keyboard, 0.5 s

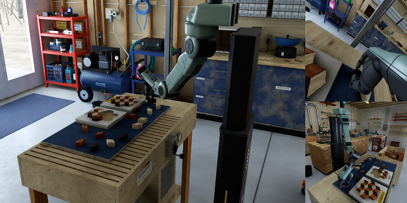R -5 771 2074, 0 100 0, 55 0 83, 12, tips 23 33 129, 23 78 131, 8 53 78, -13 50 71. Base. Camera 827, 0 36 93, 100 0 0

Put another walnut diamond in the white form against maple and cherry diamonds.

> a62 r34 s51 q25 x12 middle 0 1 -2 ring -1 3 -2
